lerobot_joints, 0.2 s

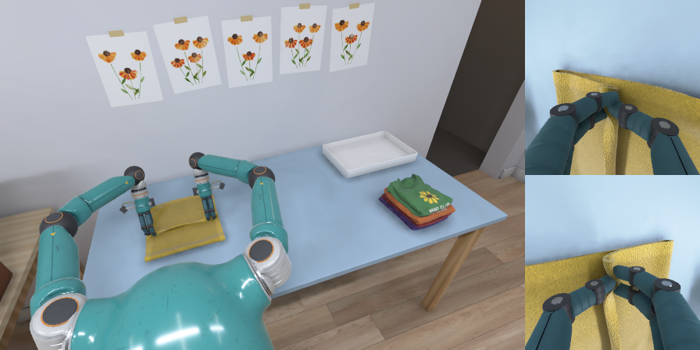R joints 117 46 -79 67 114 -104 -132, 535 -121 31, -44 1 -90, -90 0 44, 0, tips 0 -5 141, 12 8 145, -12 7 145. L joints 119 46 -82 66 -64 104 48, 535 116 30, -45 0 -89, 89 -1 -45, 0, tips 0 3 142, 12 -1 143, -12 -11 147. Torso joints 323. Base. Camera -313 -127 843, 77 -21 -60, -30 -95 -6
{"right_j1.pos": 117.4, "right_j2.pos": 46.3, "right_j3.pos": -79.4, "right_j4.pos": 66.7, "right_j5.pos": 114.1, "right_j6.pos": -104.4, "right_j7.pos": -131.6, "right_grip.pos": 0, "right_thumb_x.pos": 0.0, "right_thumb_y.pos": -4.8, "right_thumb_z.pos": 141.3, "right_index_x.pos": 11.5, "right_index_y.pos": 7.9, "right_index_z.pos": 145.0, "right_middle_x.pos": -11.5, "right_middle_y.pos": 7.1, "right_middle_z.pos": 144.9, "left_j1.pos": 118.8, "left_j2.pos": 45.5, "left_j3.pos": -81.9, "left_j4.pos": 66.1, "left_j5.pos": -64.4, "left_j6.pos": 103.6, "left_j7.pos": 47.6, "left_grip.pos": 0, "left_thumb_x.pos": 0.0, "left_thumb_y.pos": 2.8, "left_thumb_z.pos": 142.1, "left_index_x.pos": 11.5, "left_index_y.pos": -0.6, "left_index_z.pos": 142.5, "left_middle_x.pos": -11.5, "left_middle_y.pos": -11.3, "left_middle_z.pos": 147.2, "t1.pos": 322.7, "forward.pos": 0.0, "left.pos": 0.0, "turn_left.pos": 0.0}

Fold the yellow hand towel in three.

{"right_j1.pos": 117.2, "right_j2.pos": 46.0, "right_j3.pos": -79.4, "right_j4.pos": 66.2, "right_j5.pos": 114.0, "right_j6.pos": -104.4, "right_j7.pos": -132.0, "right_grip.pos": 0, "right_thumb_x.pos": 0.0, "right_thumb_y.pos": 17.6, "right_thumb_z.pos": 127.2, "right_index_x.pos": 11.5, "right_index_y.pos": -14.0, "right_index_z.pos": 133.5, "right_middle_x.pos": -11.5, "right_middle_y.pos": -13.9, "right_middle_z.pos": 133.7, "left_j1.pos": 118.6, "left_j2.pos": 45.1, "left_j3.pos": -81.9, "left_j4.pos": 65.1, "left_j5.pos": -64.3, "left_j6.pos": 103.9, "left_j7.pos": 47.1, "left_grip.pos": 0, "left_thumb_x.pos": 0.0, "left_thumb_y.pos": -5.0, "left_thumb_z.pos": 137.8, "left_index_x.pos": 11.5, "left_index_y.pos": 1.7, "left_index_z.pos": 141.6, "left_middle_x.pos": -11.5, "left_middle_y.pos": 3.1, "left_middle_z.pos": 141.0, "t1.pos": 322.8, "forward.pos": -0.1, "left.pos": 0.0, "turn_left.pos": 0.0}
